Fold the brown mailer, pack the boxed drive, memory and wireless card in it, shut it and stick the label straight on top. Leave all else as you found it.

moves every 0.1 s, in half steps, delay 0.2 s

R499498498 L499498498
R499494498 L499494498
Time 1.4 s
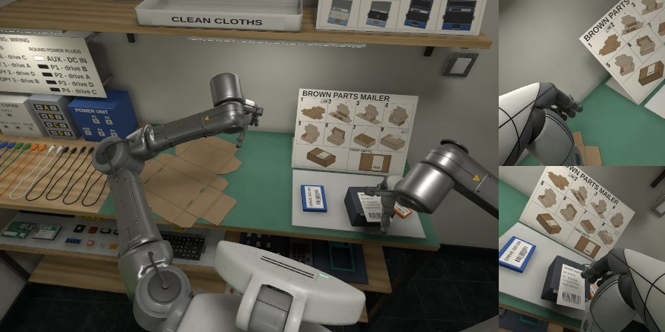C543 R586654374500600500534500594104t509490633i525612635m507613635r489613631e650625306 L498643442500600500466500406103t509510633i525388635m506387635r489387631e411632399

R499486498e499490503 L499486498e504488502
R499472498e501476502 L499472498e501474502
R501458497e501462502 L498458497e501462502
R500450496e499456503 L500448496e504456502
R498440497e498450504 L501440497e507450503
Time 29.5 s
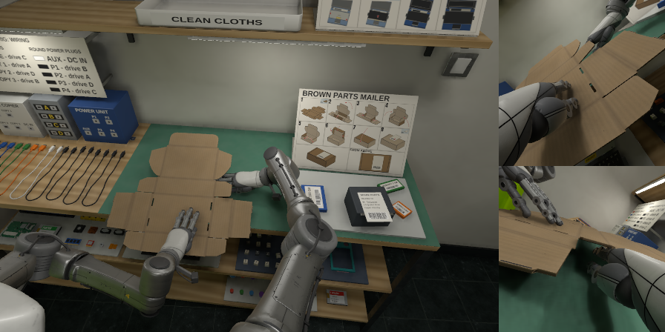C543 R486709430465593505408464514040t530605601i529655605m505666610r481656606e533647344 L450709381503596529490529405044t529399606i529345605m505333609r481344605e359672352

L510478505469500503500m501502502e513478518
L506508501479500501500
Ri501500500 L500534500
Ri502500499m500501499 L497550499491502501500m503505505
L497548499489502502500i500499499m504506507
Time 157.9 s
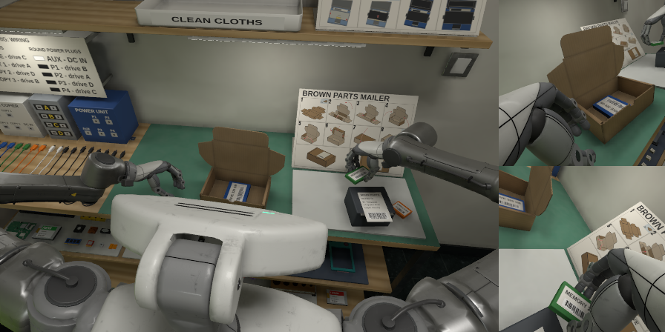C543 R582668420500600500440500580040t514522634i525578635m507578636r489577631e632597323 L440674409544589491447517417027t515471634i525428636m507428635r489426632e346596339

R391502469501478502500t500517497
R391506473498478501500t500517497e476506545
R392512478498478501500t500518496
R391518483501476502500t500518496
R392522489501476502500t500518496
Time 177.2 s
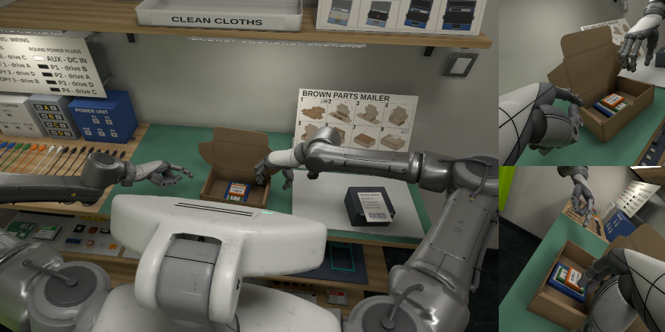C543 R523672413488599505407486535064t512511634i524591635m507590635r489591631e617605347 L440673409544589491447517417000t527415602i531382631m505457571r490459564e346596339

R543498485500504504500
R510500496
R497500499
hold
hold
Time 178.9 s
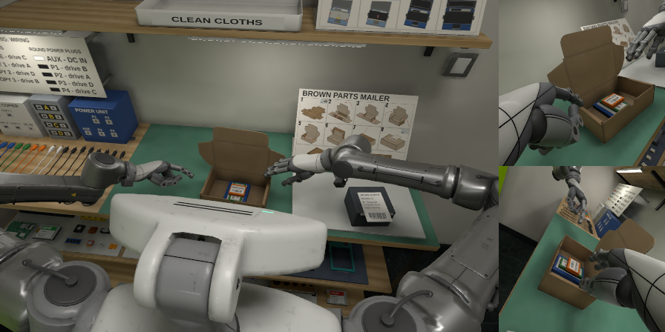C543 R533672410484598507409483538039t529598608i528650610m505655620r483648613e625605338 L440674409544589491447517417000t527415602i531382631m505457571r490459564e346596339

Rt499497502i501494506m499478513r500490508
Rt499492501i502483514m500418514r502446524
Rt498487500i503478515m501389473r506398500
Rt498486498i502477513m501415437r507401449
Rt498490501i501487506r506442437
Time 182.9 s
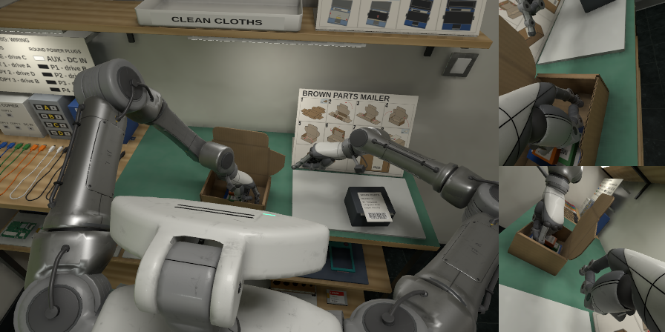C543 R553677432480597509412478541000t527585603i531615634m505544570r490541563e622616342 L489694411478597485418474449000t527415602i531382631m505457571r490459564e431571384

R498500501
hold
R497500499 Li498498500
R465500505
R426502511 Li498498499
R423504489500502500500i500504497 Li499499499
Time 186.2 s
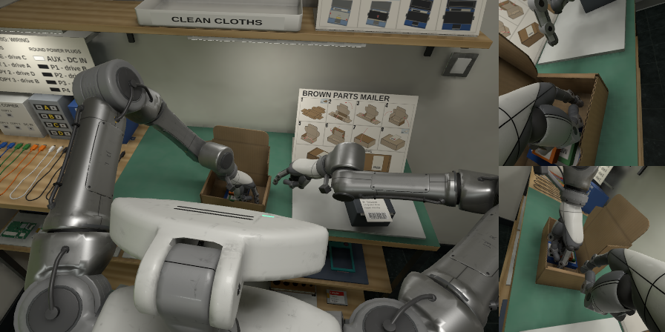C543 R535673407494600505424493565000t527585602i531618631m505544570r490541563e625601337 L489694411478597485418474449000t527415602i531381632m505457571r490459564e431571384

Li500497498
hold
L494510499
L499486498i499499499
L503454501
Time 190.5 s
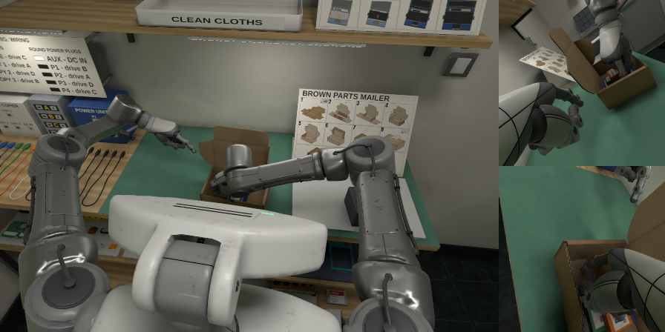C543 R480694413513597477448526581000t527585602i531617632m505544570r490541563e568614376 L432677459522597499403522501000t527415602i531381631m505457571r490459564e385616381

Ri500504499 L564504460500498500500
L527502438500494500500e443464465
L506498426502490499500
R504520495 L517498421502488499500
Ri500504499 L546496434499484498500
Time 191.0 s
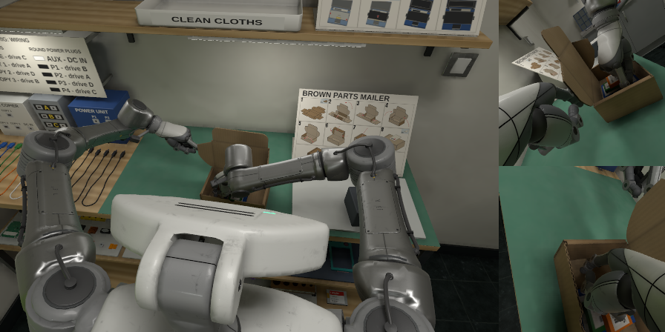C543 R480694413513597477448526581000t527585602i531618632m505544570r490541563e569614376 L442678450522598500402522498000t527415602i530382631m505457571r490459563e376608375

Ri500505498 L572494453499478498500
L582498489499474498500i504495498
Ri501506498 L578502520499470498500i504494498
Ri501505498 L555506527499476498500i503493497
L524502516502488499500i501493497
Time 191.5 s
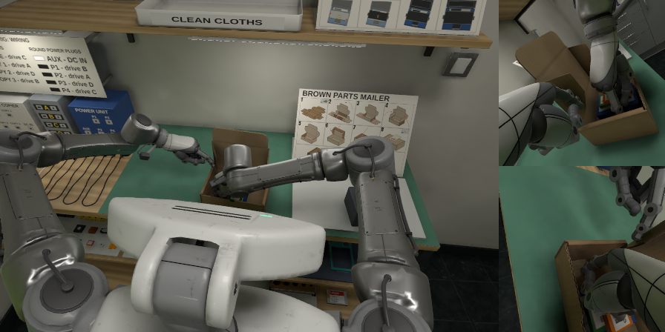C543 R480694413513596477448526581000t527585602i530619631m505544570r490541563e568614376 L456678440521598505405522479000t527415602i531386632m505457571r490459564e373604373

Ri501501499 L484498493502506499500
Ri502496501 L453492473502524499500
L430494478500532500500i499498500
Ri502497501 L421498498500530500500i498498500
Ri503496502 L430494494497514507500i498500500
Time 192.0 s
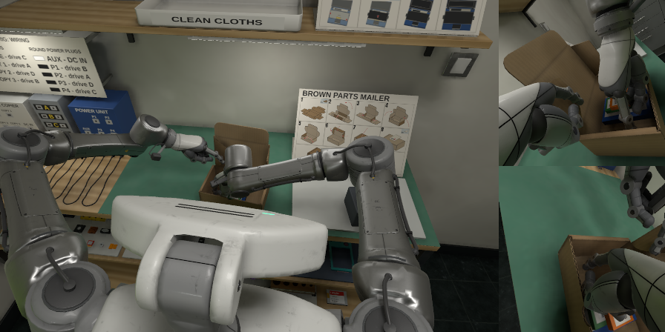C543 R481695414513596477449526582000t527585602i530626628m505544570r490541563e568614376 L455677440522597505404523481000t527415602i533378629m505457571r490459563e370604371

Ri503495502 L446486470495492515500i498503501
Ri503495502 L461476449497478521500i499504501
Ri503494503 L466474441497472521500i500503501
Ri503493503 L478480457496480517500
Ri503491504 L490490480
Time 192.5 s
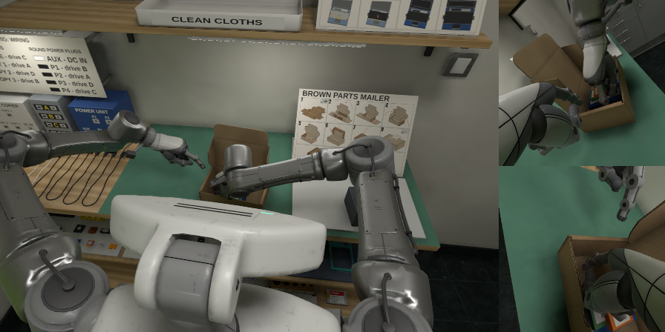C543 R481695414513596477449526582000t527585602i531626628m505544570r490541563e568614376 L439674433512599503403512480000t527415602i531380630m505457571r490459563e363595362

Ri503489504
Ri503488505
Ri502487505
R499506498491500494500i502487505 L496502528500510500500
R493492507491506494500i502485505 L492508571501526497500
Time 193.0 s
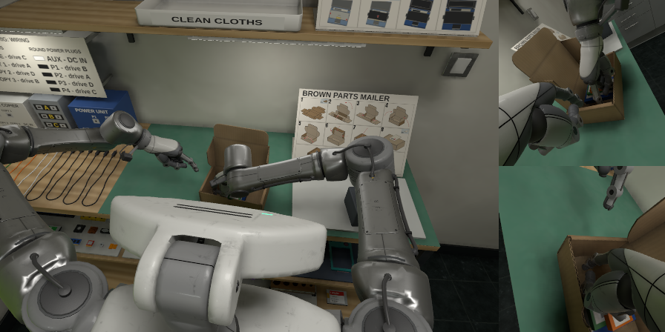C543 R480695414513596477449526582000t527585602i531624629m505544570r490541563e568614376 L437673429507600502404507474000t527415602i531381631m505457571r490459563e362591360

R490456511491506494500i501485505 L500516599496530498500
R497414507 L518518604489524497500e608558598
R506394499499502498500i498505499 L539514593484516501500
R510400489501502502500i498509497 L555512584482512504500
R515420483505508508500i499509497 L574516555486512508500
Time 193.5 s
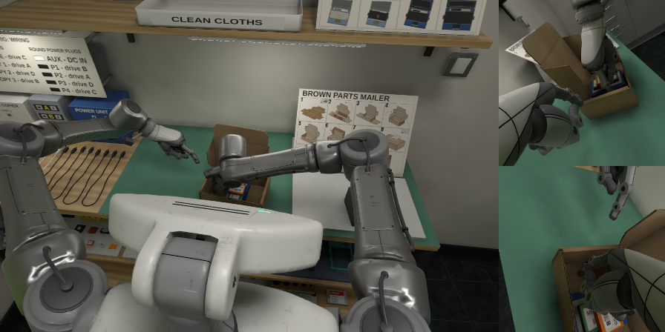C543 R478683416515595473453530583000t527585602i533608634m505544570r490541563e566604376 L437676450509599494401509492000t527415602i531381631m505457571r490459563e382604379

R520438483513516518500 L596518522491514512500
R527454479518520524500e573496478 L611520497495518515500
R529464475519522526500 L615520485498518515500
R530468472519522526500 L611532478500524512500
R528468473519524526500 L599548474500530507500e631576506
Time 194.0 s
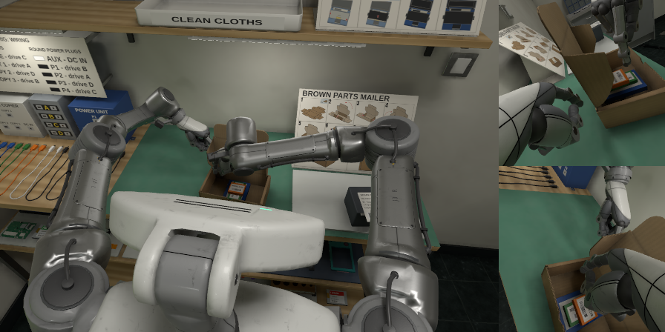C543 R482666413499599483460515590000t527585602i531618631m505544570r490541563e580599371 L459681458500599483400501505000t527415602i531381631m505457571r490459563e414616391

R529470475520524528500 L571544477499526503500e613578496
R527472476520522528500 L537516484e562550494
R526472474519522526500 L508500490503504501500
R524470471519522526500 L495498489502500499500
R524472471519522526500
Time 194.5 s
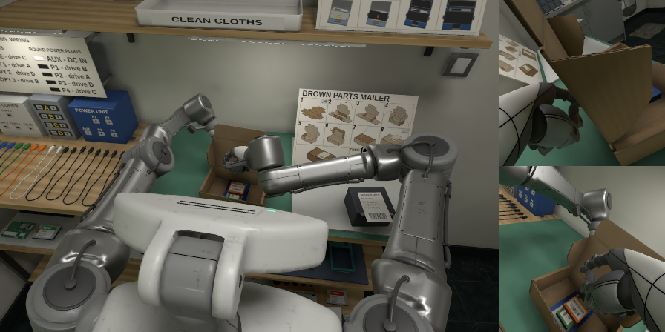C543 R489658408475597503479491597000t527585602i531618631m505544570r490541563e596608364 L477689455492598483403496523000t527415602i531381631m505457571r490459563e434627391

R526472474520524528500
R519480481515518521500
R510490489
hold
hold
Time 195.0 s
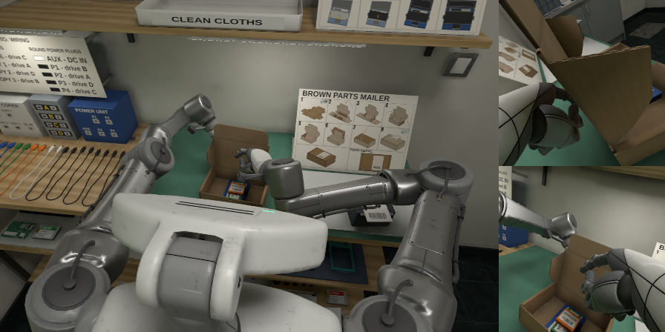C543 R494651403458588524500474597000t527585602i531618631m505544570r490541563e604618359 L477689455493598484403497523000t527415602i531381631m505457571r490459564e433627391

hold
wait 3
R498498497
hold
hold
R500500496
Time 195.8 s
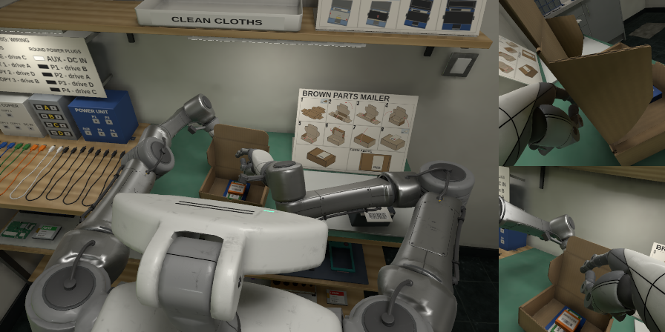C543 R494651402458588524500474597000t527585602i531618631m505544570r490541563e604618359 L477689455493598484403497523000t527415602i531381631m505457571r490459563e433627391

hold
hold
R499498498t499497504i498500500
Rt495480520i494498501m501500501r500500501
Rt489451532i489496503m501501504r500501503
Rt485425529i488494503m501502507r500501505
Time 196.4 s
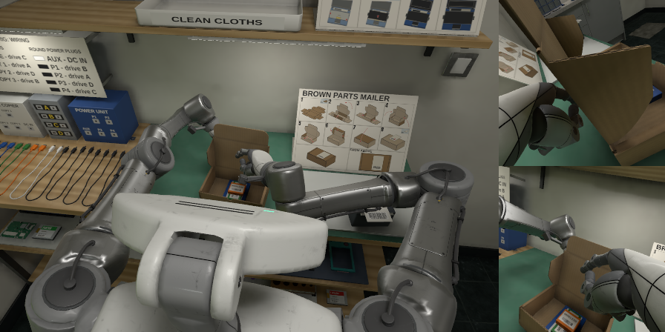C543 R494651402458588524500474597000t526581608i529618631m505543570r490541563e603618359 L477689455493598484403497523000t527415602i531381631m505457571r490459563e433627391

Rt487428513r500501505
Rt492450500i496496501m500502505r500501505
Rt496475496m500502504r500501504
Ri499502499
Rt500499499i499500500r500501501
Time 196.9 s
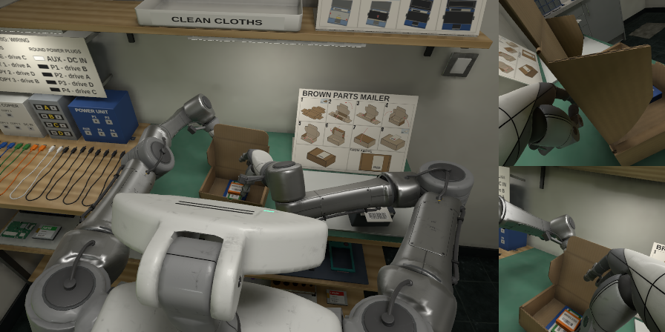C543 R494651402458588524500474597068t509494634i517610635m506546579r489543570e603618359 L477689455493598484403497523000t527415602i531381631m505457571r490459563e433627391

R503490505502502503500t501504500i500497500 L494498487
R510480515506506506500t501508500i500494500 L492498479
R512472523507506507500t502509500i500491500e509498492 L492494479
R513470525508506509500t502510500i500490500e511498491 L496494486
R514470527509508511500t502510500i500490500e509502492
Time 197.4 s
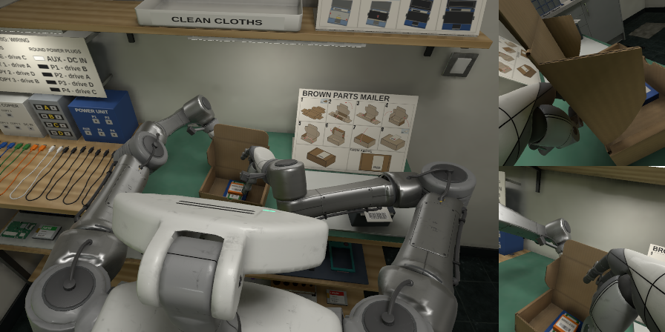C543 R495648405456585527503471596060t510499634i516603635m506547580r489544571e605618358 L476689453493598484403496523000t527415602i531381631m505457571r490459564e428621392

R516472525508508509500t502511500i500489500e507506493
R513468525508506509500t502511501i500489500e506504494
R512470523510506508500t502511501i500489500e506506494
R512472523511508510500t502511500i500489500e507504496
R513470525509508511500i500489500e506504494
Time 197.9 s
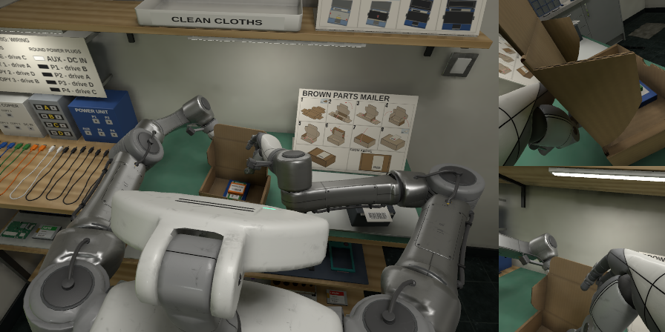C543 R498641413451580536512465593035t513515634i516586636m506547580r489544571e607618356 L476689453493598484403497523000t527415602i531381631m505457571r490459563e427620392

R514472527508506509500t501507500i500489500
R511466526510506508500t501507500i500495500
R510480524508508509500t500498500
R507480526508508509500t500504499i500492498m500500499r500500499
R503486527507504507500t500501500i499498500m500500501r499500500
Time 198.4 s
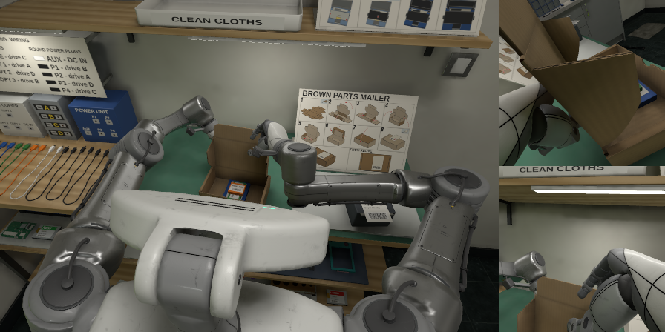C543 R502633420447572545520460589018t515526634i517574636m507547580r489544571e608619355 L476689453493598484403497523000t527415602i531381631m505457571r490459563e427620392

R498492527t501504500m500500501r499500500
R493498526t500500501i500502501m500500501r500500501
R489502528t500506499i501494498m500500499r501500499e482500513
R486506527t500501500i500500499m500500499r501500500
R489508528t500502500i499501500
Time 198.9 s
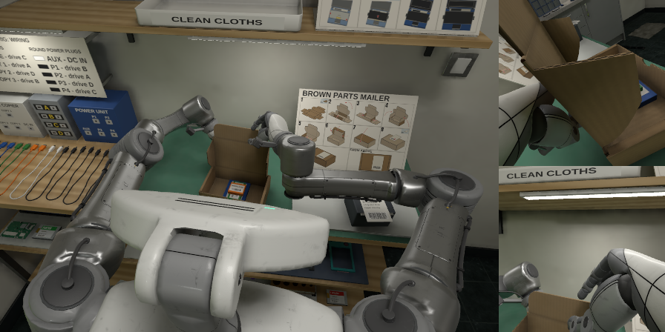C543 R501632428446569548523458588015t515528634i517570635m507547580r489544571e606621357 L476689453493598484403497523000t527415602i531381631m505457571r490459563e427620392

R489508528m500500501
R488506526
R488506526
R486506527
R491504520
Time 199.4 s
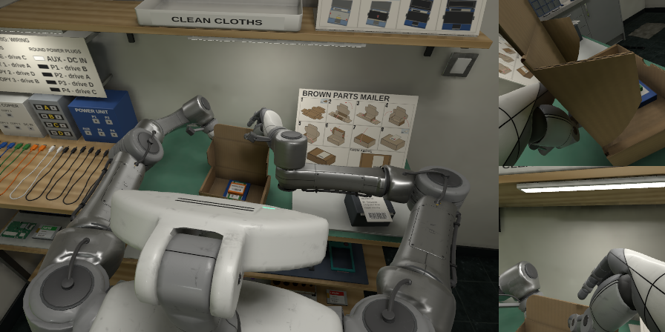C543 R498634436446569548523458588013t515530634i516571635m507547581r490544571e602623360 L476689453493598484403497523000t527415602i531381631m505457571r490459563e427620392

hold
R499498498
hold
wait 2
R492510505t500503500i500498500 L499498491
R482522513t500504499i500497499m500500499
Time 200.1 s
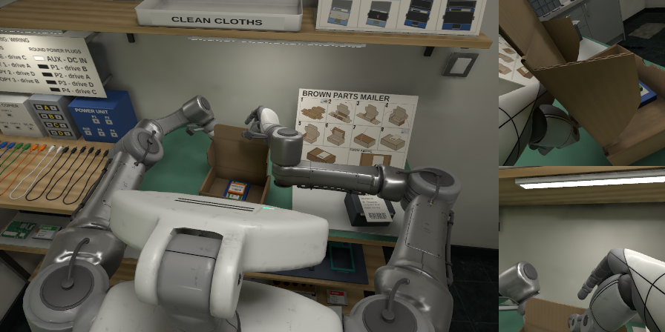C543 R497635439446569548523458588013t515530634i516571635m507547581r490544571e600624361 L476689453493598484403497523000t527415602i531381631m505457571r490459563e427620392

R478528518500502500500t501509498i502492498m500500498r500500498
R479526515t500499500i501500500m500501500r499500500
R487516510t500504499i501496499m500500499r500500499 L500498493
Rt500508498i500492498m500500497r500500497
Rt501515496i501486496r500500497
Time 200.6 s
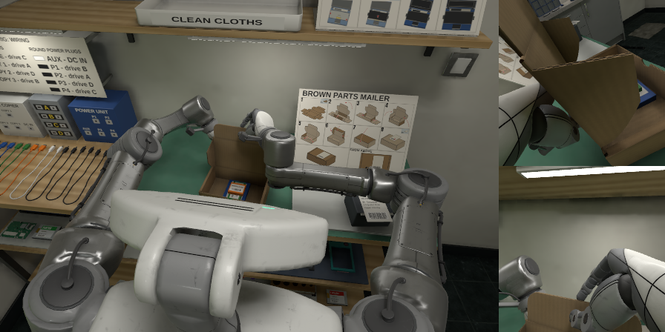C543 R493641443446569548524458587007t516535633i517567635m507547579r489544570e595628363 L476689453493598484403497523000t527415602i531381631m505457571r490459563e427619392

Rt500511496m500500497r500500497
Rt498490503i499507503m500500502r500500503
Rt497486504i498510503r500501505
Rt497486504i498510503 L500498493
Rt499495501i499503500m500500502r500500504 L499498491
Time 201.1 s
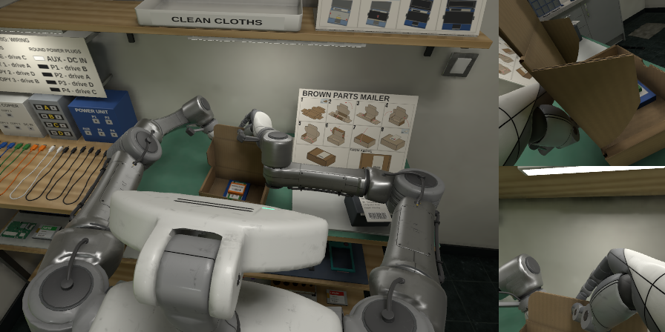C543 R492641443447570548524458587000t517540632i517564635m507547577r489544567e595628364 L476689453493598484403497523000t527415602i531381631m505457571r490459563e427620392

Rt500500499i500499500r500499504 L497496492
Rt500502499i500498499r500498503
hold
L499498494
Rt500502500i500499500r500500499
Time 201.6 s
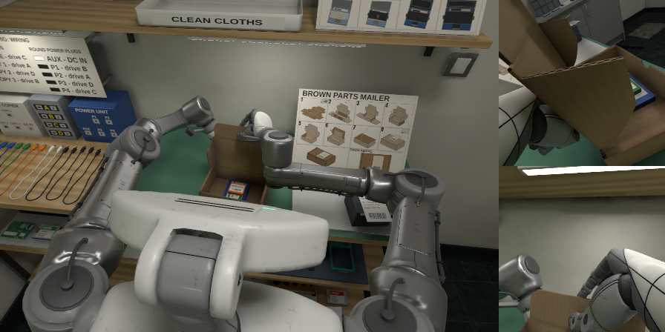C543 R493641443447570548524457587009t516532634i516569635m507547580r489543573e595628364 L476689452493598484403497523000t527415602i531381631m505457571r490459563e426618392

Rt501504500r500500498
hold
Rt501503500 Li501500501
Rt500503501
Rt500503501
Rt501504500 Li502499499
Rt501506500
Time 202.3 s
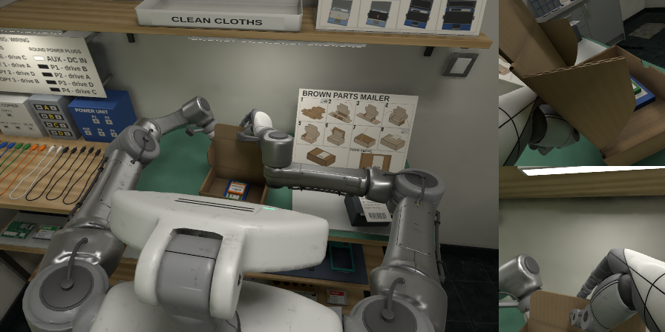C543 R493641443447570548524457587004t516537635i516568636m507547580r489544571e595628364 L476689452493598484403497523000t527415602i531381632m505457571r490459563e425618392

Rt501506500
Li501501500
Rt500503499i500496499
Rt502515494i503482495m500500498r500500499
Rt504529485i506469486m500500496r500500497
